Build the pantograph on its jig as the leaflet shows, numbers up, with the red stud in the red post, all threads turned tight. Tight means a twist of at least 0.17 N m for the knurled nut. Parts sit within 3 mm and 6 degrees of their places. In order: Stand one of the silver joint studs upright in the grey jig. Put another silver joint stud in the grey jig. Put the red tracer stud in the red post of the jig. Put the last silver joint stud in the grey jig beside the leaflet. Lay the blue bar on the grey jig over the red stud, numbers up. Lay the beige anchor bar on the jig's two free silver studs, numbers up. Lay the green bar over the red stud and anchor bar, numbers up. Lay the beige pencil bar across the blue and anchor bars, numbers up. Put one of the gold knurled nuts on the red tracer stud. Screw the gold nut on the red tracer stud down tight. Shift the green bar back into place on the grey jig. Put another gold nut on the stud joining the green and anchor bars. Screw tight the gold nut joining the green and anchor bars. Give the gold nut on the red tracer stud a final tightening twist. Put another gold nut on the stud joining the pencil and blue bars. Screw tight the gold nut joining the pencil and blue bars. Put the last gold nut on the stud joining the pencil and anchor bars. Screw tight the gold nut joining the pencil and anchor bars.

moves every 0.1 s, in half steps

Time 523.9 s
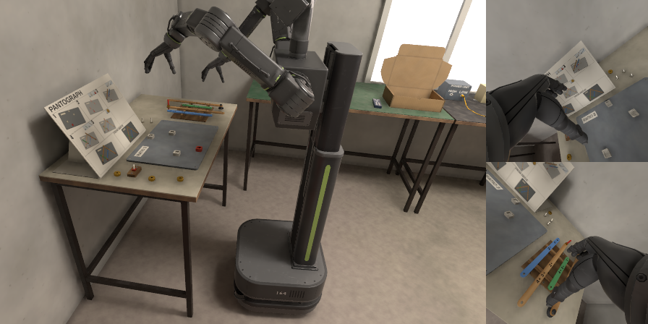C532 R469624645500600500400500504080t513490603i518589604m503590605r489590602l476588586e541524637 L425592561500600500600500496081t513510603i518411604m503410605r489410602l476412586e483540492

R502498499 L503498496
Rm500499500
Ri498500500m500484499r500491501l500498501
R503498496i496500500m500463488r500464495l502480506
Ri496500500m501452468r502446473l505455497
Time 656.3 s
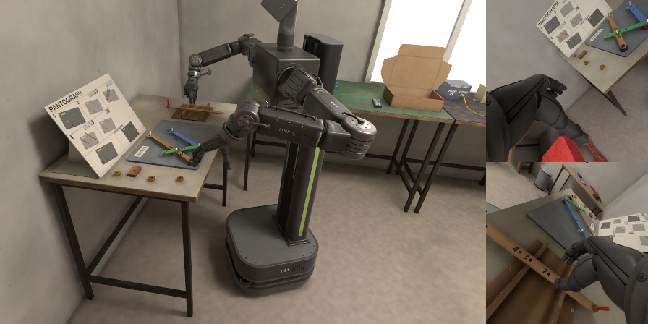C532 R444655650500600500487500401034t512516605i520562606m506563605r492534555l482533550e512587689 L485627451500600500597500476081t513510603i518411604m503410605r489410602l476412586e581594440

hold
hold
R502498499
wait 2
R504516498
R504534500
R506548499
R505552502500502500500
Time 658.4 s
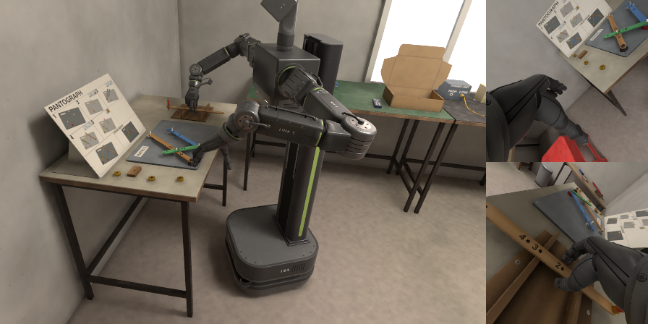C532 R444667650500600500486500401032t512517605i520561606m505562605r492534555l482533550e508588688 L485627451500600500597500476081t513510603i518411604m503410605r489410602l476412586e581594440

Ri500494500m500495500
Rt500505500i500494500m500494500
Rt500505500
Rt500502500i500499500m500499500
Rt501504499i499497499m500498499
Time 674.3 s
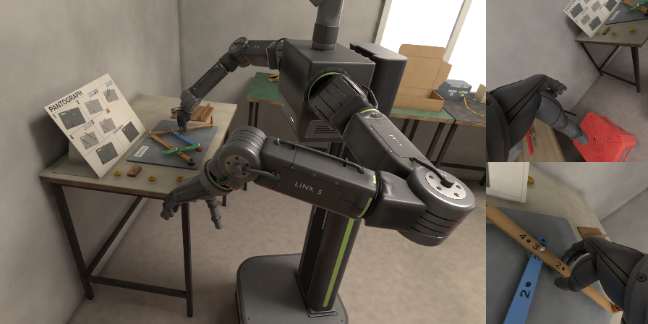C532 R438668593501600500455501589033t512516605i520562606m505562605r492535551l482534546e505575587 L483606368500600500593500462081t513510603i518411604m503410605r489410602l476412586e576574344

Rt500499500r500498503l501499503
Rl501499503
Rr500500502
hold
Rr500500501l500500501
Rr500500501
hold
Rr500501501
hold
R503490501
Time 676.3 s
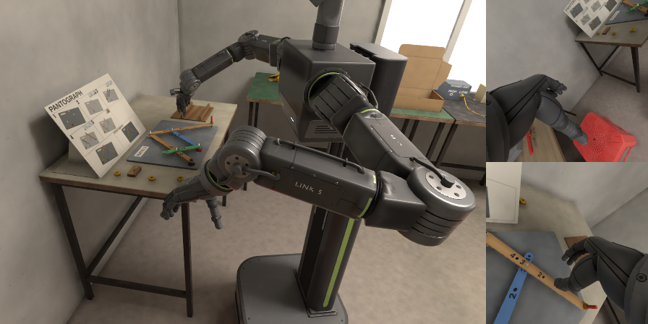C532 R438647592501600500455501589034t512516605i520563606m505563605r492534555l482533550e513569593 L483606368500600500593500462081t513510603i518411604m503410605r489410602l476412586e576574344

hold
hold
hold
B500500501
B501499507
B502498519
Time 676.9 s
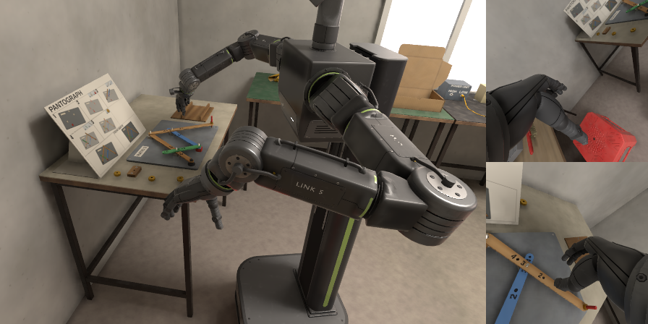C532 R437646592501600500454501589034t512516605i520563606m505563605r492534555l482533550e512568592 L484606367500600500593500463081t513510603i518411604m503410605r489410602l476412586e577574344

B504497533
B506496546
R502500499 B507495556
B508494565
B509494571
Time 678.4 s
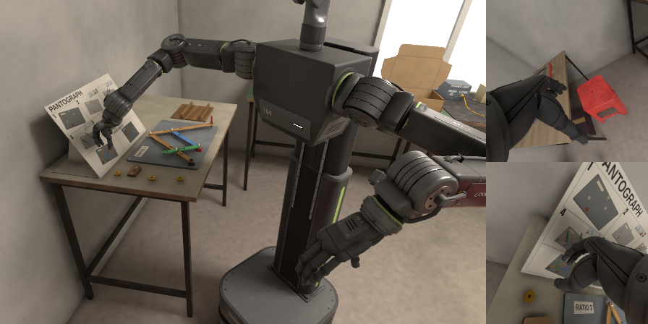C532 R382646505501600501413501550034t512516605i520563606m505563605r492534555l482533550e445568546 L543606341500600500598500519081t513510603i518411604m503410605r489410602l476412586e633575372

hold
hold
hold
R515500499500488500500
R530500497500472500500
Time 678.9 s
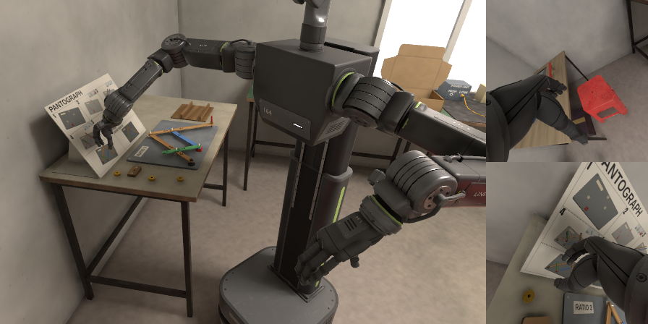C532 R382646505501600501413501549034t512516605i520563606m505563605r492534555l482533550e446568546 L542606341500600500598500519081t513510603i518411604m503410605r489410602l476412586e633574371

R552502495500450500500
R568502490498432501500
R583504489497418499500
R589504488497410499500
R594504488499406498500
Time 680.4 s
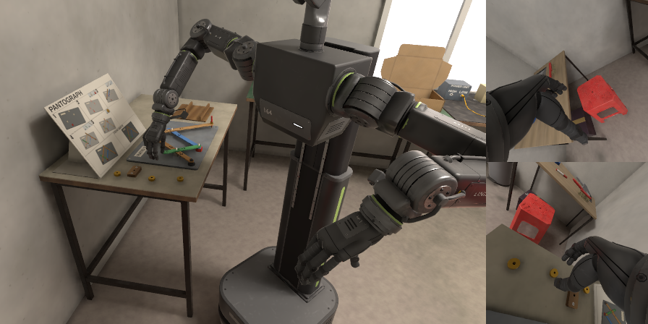C532 R434650498500600502474502403034t512516605i520563606m505563605r492534555l482533550e468558569 L542606341500600500598500519081t513510603i518411604m503410605r489410602l476412586e633574371

R592504481495406498500
R585502485496414497500
R571504488496426497500
R551510493498448496500
R531518494499468498500
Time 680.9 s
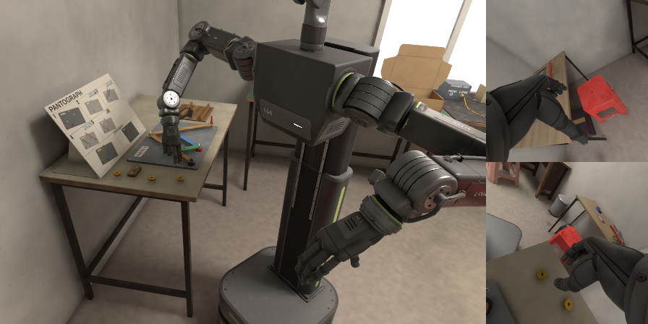C532 R449651495499600500530500404034t512516605i520563606m505563605r492534555l482533550e466561568 L542606341500600500598500519081t513510603i518411604m503410605r489410602l476412586e633574371

R515520499
R507516501
R503510501
R503506501
hold
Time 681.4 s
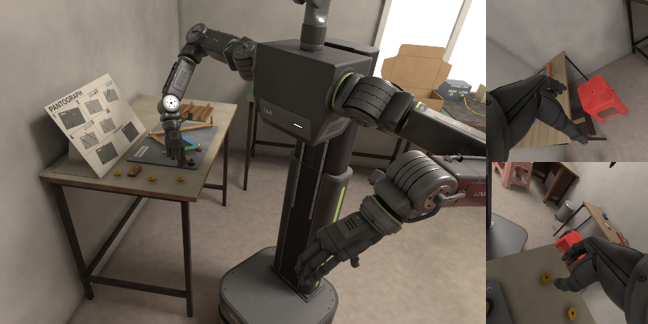C532 R451654495500600500536500407034t512516605i520563606m505563605r492534555l482533550e464562567 L542606341500600500598500519081t513510603i518411604m503410605r489410602l476412586e633574371

hold
hold
R501518502
R501538502
R501558502
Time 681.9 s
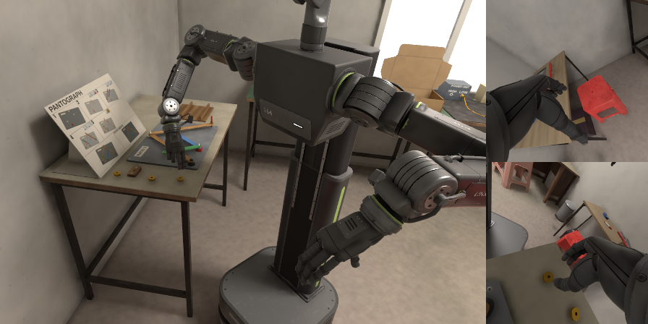C532 R451658495500600500536500407034t512516605i520563606m505563605r492534555l482533550e463563566 L542606341500600500598500519081t513510603i518411604m503410605r489410602l476412586e633574371

R501568502
R501566502
R501558502
R501544502
R501532502
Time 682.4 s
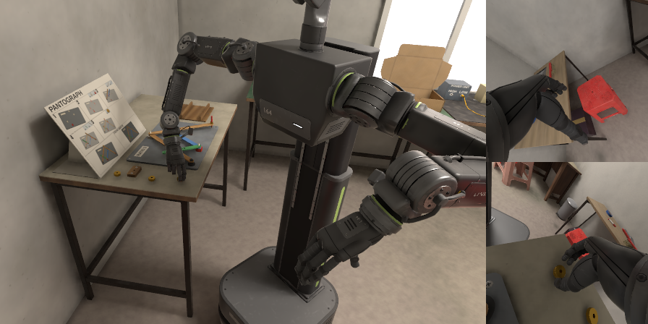C532 R451669495500600500536500407034t512516605i520563606m505563605r492534555l482533550e457569560 L542606341500600500598500519081t513510603i518411604m503410605r489410602l476412586e633574371

R501520502
R501514502
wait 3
R503500501
hold
hold
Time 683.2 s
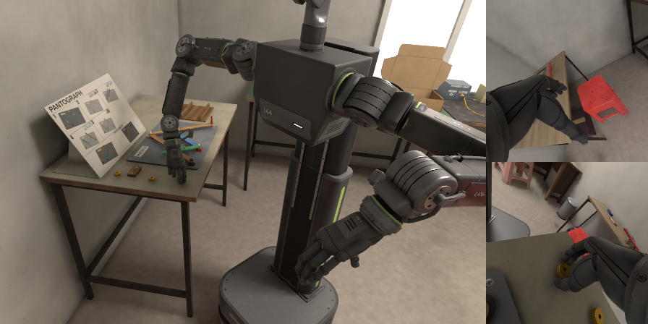C532 R451672495500600500536500407034t512516605i520563606m505563605r492534555l482533550e456570559 L542606341500600500598500519081t513510603i518411604m503410605r489410602l476412586e633574371

hold
R501498502t500506500i500493500m500495500
hold
Rt500506500i500493500m500494500
Rt500505500i500493500m500494500
Rt500505500i500493500m500494500
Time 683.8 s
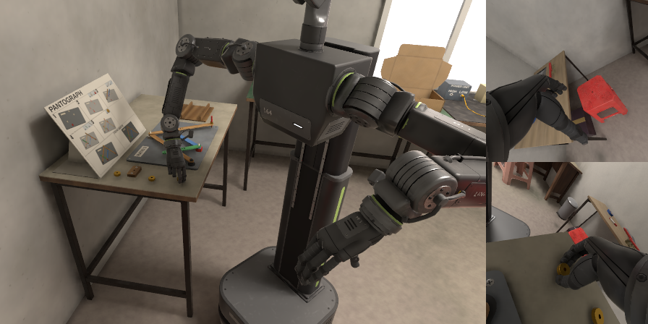C532 R451672495500600500536500407022t512521605i520556606m505557606r492534555l482533550e456570559 L542606341500600500598500519081t513510603i518411604m503410605r489410602l476412586e633574371

Rt500500499m500494500
Rt501504499i499497499m500498499
Rt501510497i499496498m500498498r500500498l500501498
Rl501500498
Rt501511498i499496499m500497499r500500497
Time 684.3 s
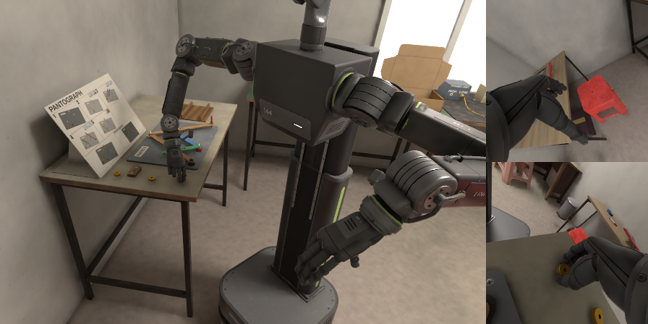C532 R451672495500600500536500407018t512523604i520553606m505555605r492534554l482533548e456570559 L542606341500600500598500519081t513510603i518411604m503410605r489410602l476412586e633574371

Rt501507499l500500498
Rt501506499r500500498l500500498
R501490502500498500500r500500498
R501476502500496500500r500501498l500501499
R501450502500486500500
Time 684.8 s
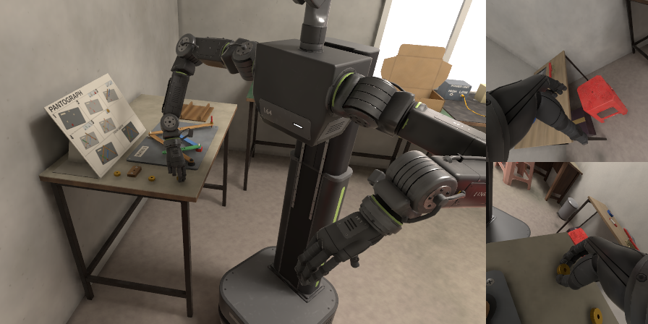C532 R451671495500600500537500407018t512522605i520552606m506554606r492534551l482533546e457570559 L542606341500600500598500519081t513510603i518411604m503410605r489410602l476412586e633574371

R502422504500472500500
R507414521500450500500
R512426551500426500500t501508498l500500499
R517450582500404500500t502509498m500496498r500501499
R521472605501392497500e519492515 Le501500502
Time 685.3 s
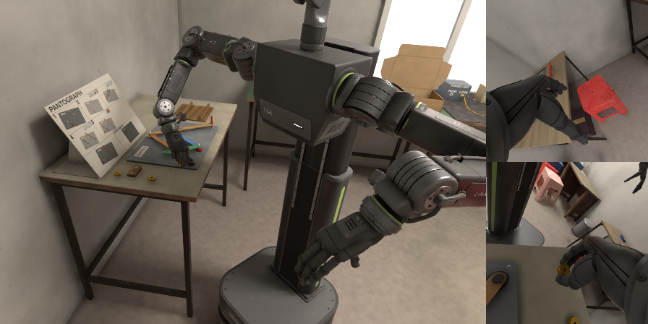C532 R453657502499600500568501427018t512523605i520552606m506554606r492535550l482534545e462564565 L542606341500600500598500519081t513510603i518411604m503410605r489410602l476412586e633574371

R524488619501386497500i500495498r500501498l500501499
R526496623501386497500t501509498
R528500626502384499500
R528500626502384499500
R528500626502384499500
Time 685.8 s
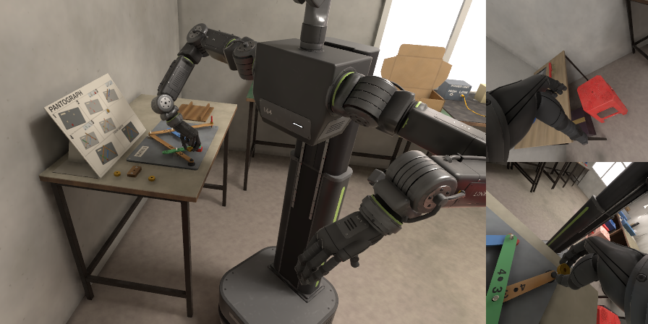C532 R457655526499600499600501498018t513523605i521552605m506554605r492536548l482535544e466562567 L542606341500600500598500519081t513510603i518411604m503410605r489410602l476412586e633574371

R528498626504384498500e518462508
R526498618504392498500e506448499
R524500603504402498500e498444492
R517506577502424499500e495458491
R512518548502454499500e487484489
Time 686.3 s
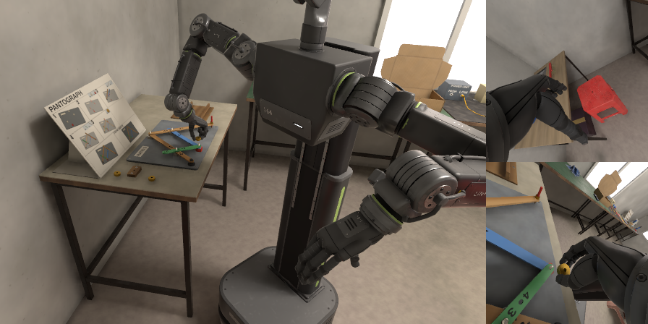C532 R462656549500600500576501565018t513523605i521552605m506554605r492536548l482535544e468553568 L542606341500600500598500519081t513510603i518411604m503410605r489410602l476412586e633574371

R506524524e486504492
R503522510
R502516504t501508498i499496499
R502508504500498500500t501507498i499497499m499497499r500499501
R503504501l501499501
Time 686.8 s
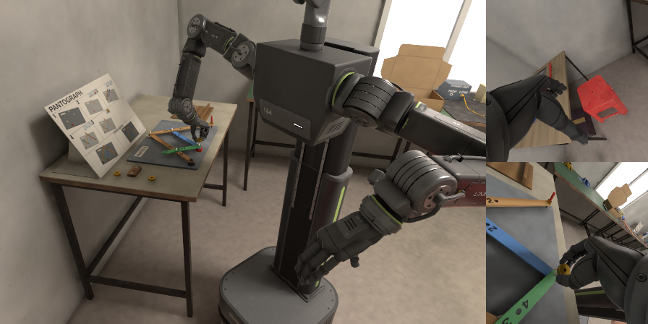C532 R462660552500600500570500572018t513522604i521552605m506554605r492536548l482535544e466554567 L542606341500600500598500519081t513510603i518411604m503410605r489410602l476412586e633575371

hold
Rt501507499
hold
hold
R498504501
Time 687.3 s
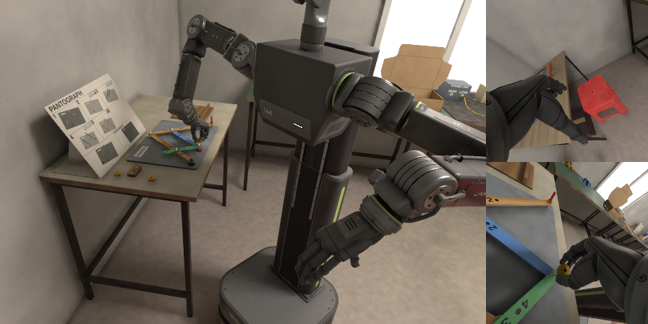C532 R462660552500600500569500572018t513522605i520552605m505554605r492535549l482534545e466554567 L542606341500600500598500519081t513510603i518411604m503410605r489410602l476412586e633575371

R496508500
R497510499
R499510498
R502508499
R503506501
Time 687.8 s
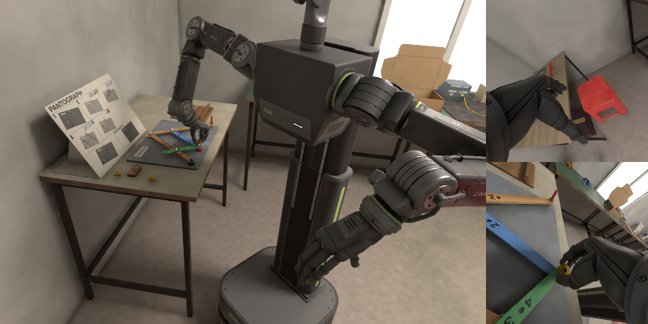C532 R462662551500600500569500572018t513522605i520552605m505554605r492535549l482534545e465556566 L542606341500600500598500519081t513510603i518411604m503410605r489410602l476412586e633575371

R503506501
R501506502
hold
hold
hold
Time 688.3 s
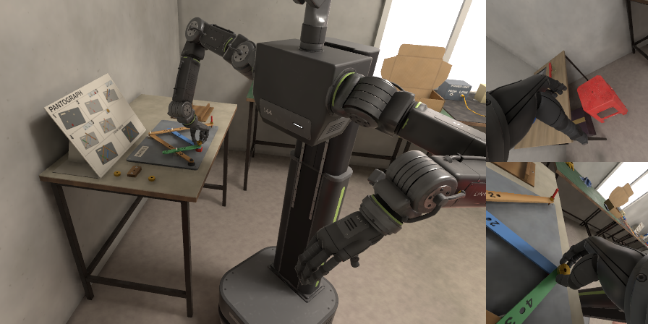C532 R462663551500600500569500572018t513522605i520552605m505554605r492535549l482534545e464556566 L542606341500600500598500519081t513510603i518411604m503410605r489410602l476412586e633575371

R500500500
R500502500500504500500
R500504500500516500500
R503504501500536500500
R503504501500568500500
R503502501500600500500
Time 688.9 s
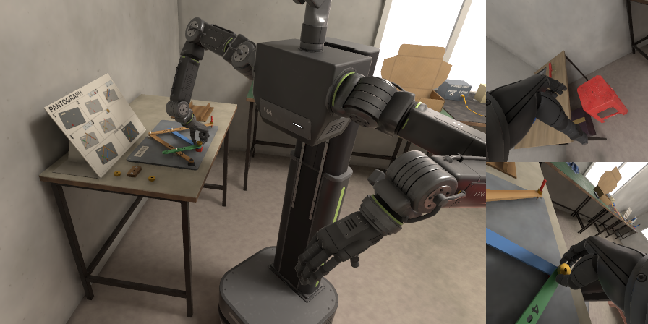C532 R462664551500600500581500559018t512523605i520552605m505554605r492535549l482534545e464556566 L542606341500600500598500519081t513510603i518411604m503410605r489410602l476412586e633575371

R502502499500622500500
R502502499500632500500t501508498
R502502499500636500500t501509498
R500500500500636500500i499496499m500496499l500501499
R499500498499636503500r499501499e537486521
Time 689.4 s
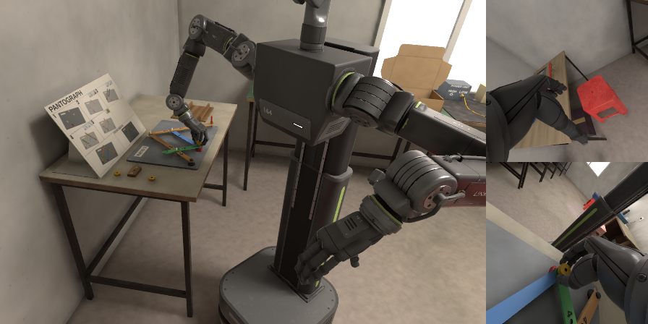C532 R462664551501600500596499473017t512523605i520552605m505554605r492535549l482534545e467554568 L542606341500600500598500519081t513510603i518411604m503410605r489410602l476412586e633575371

R498500501501636502500e557494533
R498500501501636502500t502509498e587502546
R500502500498636501500e617516555
R502502499498636501500e645530557
R504504498496636502500e666540550
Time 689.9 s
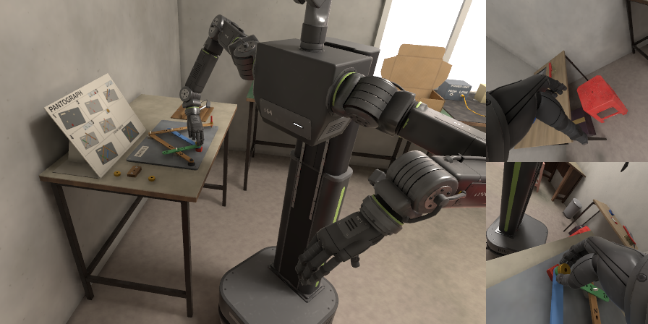C532 R462663551500600502533502405017t512524605i520552605m505555606r491536549l482535544e485554577 L543606341500600500598500519081t513510603i518411604m503410605r489410602l476412586e633574371

R504504495496636502500e679544537
R503504494496636502500e665540519
R502504495498636501500
R500502496498630501500e610514497
R499500498498594501500
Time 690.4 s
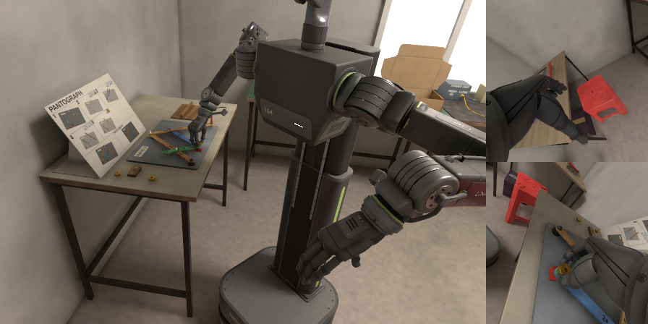C532 R462664551501600501442501419017t512523605i520552605m505554605r491536548l482535544e514560581 L543606341500600500598500519081t513510603i518411604m503410605r489410602l476412586e633574371

hold
R497500499499522503500
Rt501507498i499497500
Rt501506499i499498500m500497499
R500502500500500500500t501507498r500500501l500499501
R500502500500496500500t501504499i500499499m500498499
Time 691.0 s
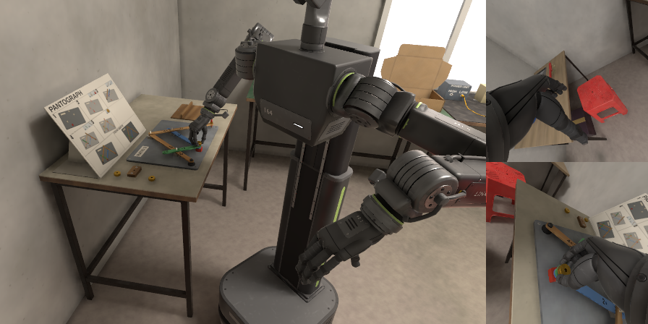C532 R462664551500600500424500435017t512523605i520552606m505554605r491536549l482535544e519560581 L543606341500600500598500519081t513510603i518411604m503410605r489410602l476412586e633575371

R498502501500490500500t500501500i501500500m500499500r500500499l500501500
R498494501500476500500t500499500i500501500m500501500r500500499l500501499
R499484503500456500500t500499500i500502500m500502500
R499478503500430500500t500498500i500503500m500503500e479494503
R501478502500400500500t500497500i500503500m500503500e459500504
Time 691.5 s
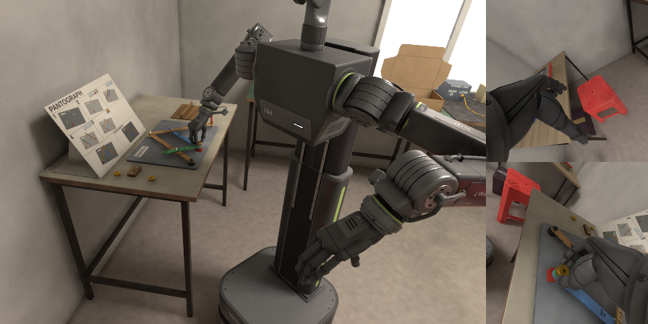C532 R462662551500600500440500420021t512521605i520554605m505556605r491536548l481535544e518560581 L543606341500600500598500519081t513510603i518411604m503410605r489410602l476412586e633575371

R500484500499376498500t500496500i500504500m500503500e432508505
R498490501499362498500t500499500i500505500r500500502l501499502e405512502
R498496501499354498500l500499502
R499498503500350500500r500497503l501497503
R498498501500374500500r500498503l501498503
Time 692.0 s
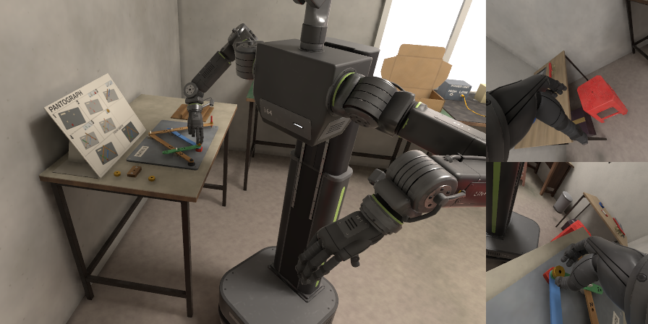C532 R462660551499600500530500405028t512519605i520559606m505559605r491535550l482534546e501562581 L542606341500600500598500519081t513510603i518411604m503410605r489410602l476412586e633575371

R498498501501420497500r500499503
R500500500501460497500r500500502
Rr500500502l500500501
Rl500500501
Rr500500502
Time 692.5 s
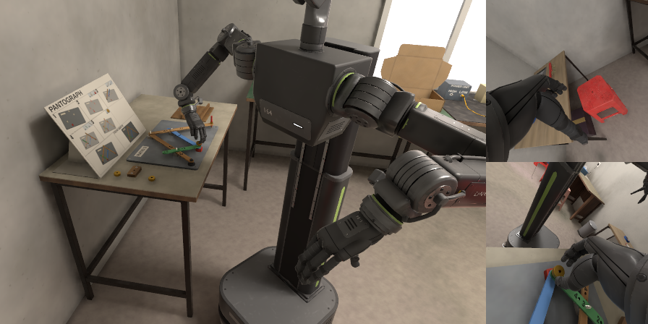C532 R462660551500600500562500421028t512519605i520560606m505559605r491533554l482532549e493562580 L542606341500600500598500519081t513510603i518411604m503410605r489410602l476412586e633575371

R500500500500494500500t500504500i499496500m500497500l500501501
R500500500500456500500t500506500i499494500m500495500
R500500500501412502500i500494500m500495500e432486480
R500498500500378500500t500505500i500495500m500495500e405474468
R500500500502362499500t501504499i500497499m500498499
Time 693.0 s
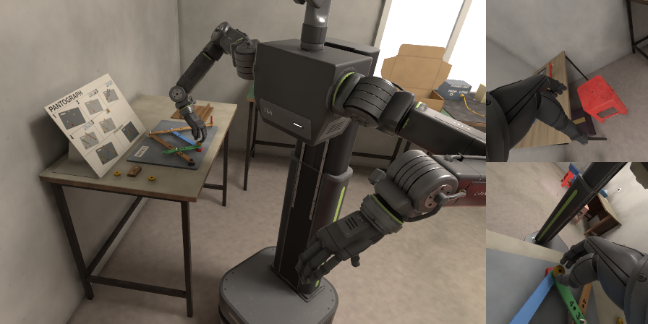C532 R462660551499600500587501450016t512525605i520553606m505554605r491534555l482533550e485560577 L543606341500600500598500519081t513510603i518411604m503410605r489410602l476412586e633575371

R501500497501356497500t501508498i499495499m500496499r500500498l500500498e416482464
R501502497502354499500t500501500i500498500m500499500r500501500l501500500
R502504499500354500500t500504499i500497499m500498499r500500499e438492466
R502510499500370500500t500497501i500502500m500501500r500500501l500500501
R502512499499450498500i500502500l500500501e462494477
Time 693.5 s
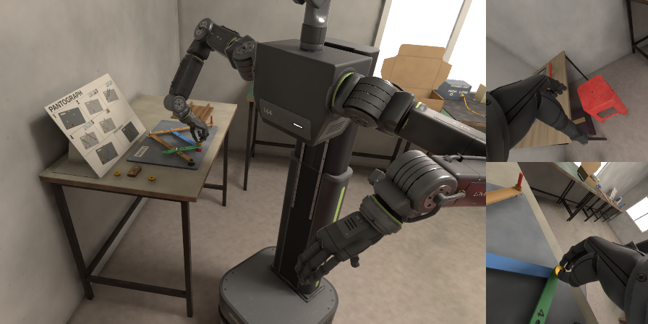C532 R462660551499600500592501538008t513530604i520549605m505551604r492534555l482533549e471557570 L542606341500600500598500519081t513510603i518411604m503410605r489410602l476412586e633575371

R501512497500542500500t500497501m500501501e486496492
R500508500500612500500
R500506500500642500500
R498506501500654500500m500501502e536492519
R498506501500658500500m500502502
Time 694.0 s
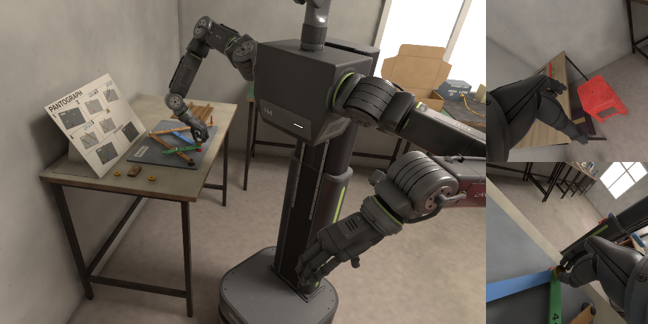C532 R462661551500600500599500489011t512527604i520551605m505550604r492534555l482533550e472556571 L543606341500600500598500519081t513510603i518411604m503410605r489410602l476412586e633575371

R496506502500660500500
R496506502500660500500m500503502
R497506504501660502500e598500538
R498506505501660502500m501504502e646520546
R500506504498660501500e678536542
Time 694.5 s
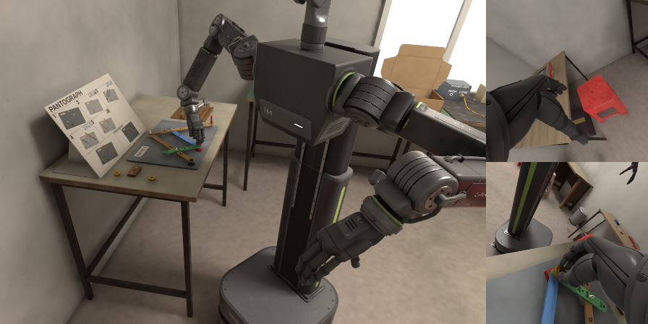C532 R462661551500600502534502406012t512527604i520552605m505552605r492534555l482533550e488554578 L543606340500600500598500519081t513510603i518411604m503410605r489410602l476412586e633574371

R503508501496660502500m500503502
R502506499496660502500m500502502e652520511
R502502499498644501500e625510500
R500496500497562499500
R500492500498466501500
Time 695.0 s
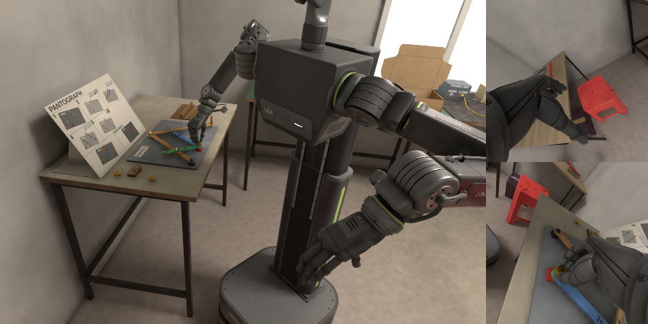C532 R462661551500600501441501419013t513527605i520552605m506553606r492534555l482533550e516558581 L543606341500600500598500519081t513510603i518411604m503410605r489410602l476412586e633574371

R498494501498392501500
R496496502500360500500m499499500
R499498503499348498500m500498499e392514498
R499498503501344497500
R498498501501342497500
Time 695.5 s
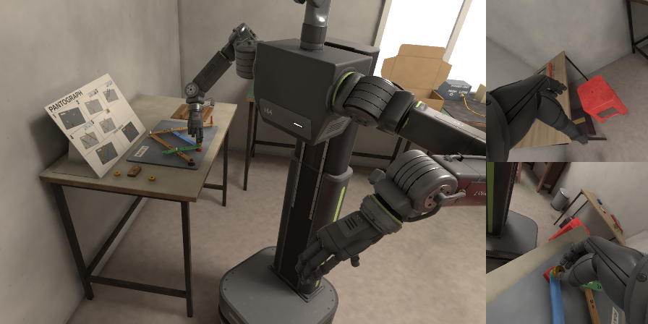C532 R462660551499600500526500404013t513527605i520552605m506552606r492534555l482533550e502561581 L543606341500600500598500519081t513510603i518411604m503410605r489410602l476412586e633574371

R500500500501342497500m500499499
R500500500501342497500e382484467
R500500500501342497500e388480461
R500500500501342497500e400478459
R501502497501342497500
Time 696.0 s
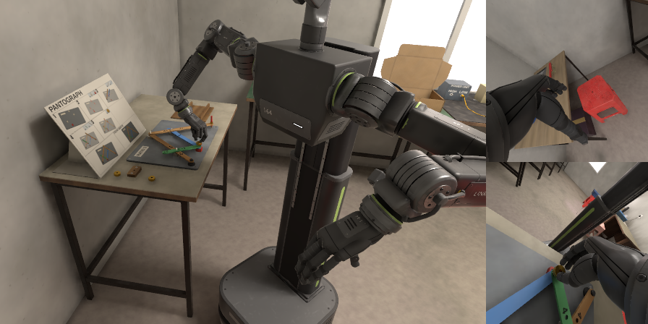C532 R462660552499600500595501470012t513527605i520552605m506551605r492534555l482533550e479559575 L542606341500600500598500519081t513510603i518411604m503410605r489410602l476412586e633575371

R501506497501342497500e430492463
R501508497499360498500e440494465
R501512497500442500500
R503512496500536500500
R504508498500608500500
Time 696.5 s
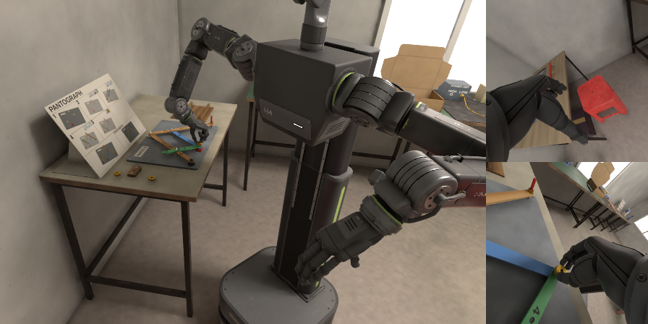C532 R462661551500600500586500550012t513527605i520552605m506551604r492534555l482533550e469557569 L542606341500600500598500519081t513510603i518411604m503410605r489410602l476412586e633574371

R500506500500642500500e527494515
R498506501500654500500t500501500m500502502
R498506501500658500500
R498506501498660501500m499502502
R498506501499660503500m499503502
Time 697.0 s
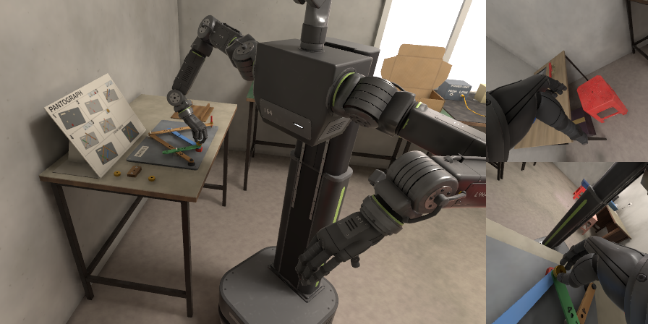C532 R462661551500600500585500447012t512526605i520552605m505550604r492534555l482533550e476555573 L543606341500600500598500519081t513510603i518411604m503410605r489410602l476412586e633575371

R497506504501660502500t502502499e598500538
R498506505500660500500e643520545
R499506503498660501500m500503502e678540542
R502508499496660500500
R504506498496660502500t500499500e656524510
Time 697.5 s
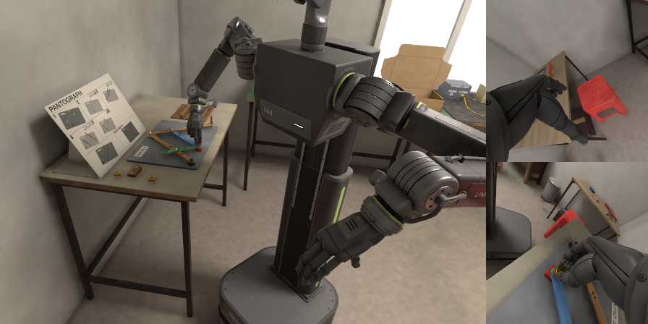C532 R462661551500600501490501400011t513528604i520552605m505551605r492534555l482533550e502557581 L543606341500600500598500519081t513510603i518411604m503410605r489410602l476412586e633575371

R502502499498644501500e623512499
R500496500498562501500t500501500i500499500m500501501
R498492501498466501500t500506498i500497499m500498499r500500498l500500498
R498494501497394499500
R498496501499360498500t500505499m500497499r500500497l501500498
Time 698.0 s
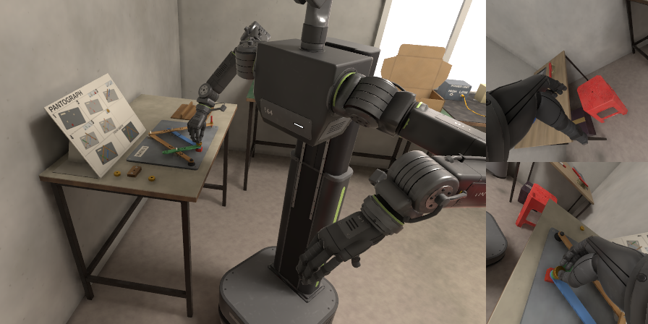C532 R462660551500600500463500407006t513531603i520549604m505550604r492534554l482533549e514560581 L543606341500600500598500519081t513510603i518411604m503410605r489410602l476412586e633574371

R499498503499348498500l501500498e387514498
R499498503500344500500r500500498
R498498501500342500500t499494502i500503501m500503501r500500502l500500502
R500498500501342497500r500501503l500500501
R498498501501342497500l500500501e379486466
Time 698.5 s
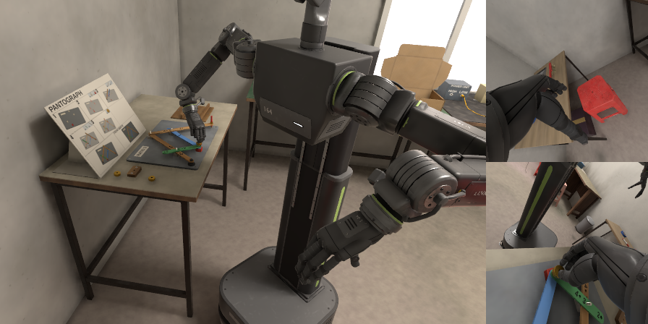C532 R462660551499600500565501424009t513529604i520551605m505551605r492534554l482533549e492561579 L542606341500600500598500519081t513510603i518411604m503410605r489410602l476412586e633574371

R498500501501344497500r500500502l500500501e384476459
R501500497501344497500
R503502496501342497500e417486461
R503506496502342499500l500500501
R501510497502358499500e441494466
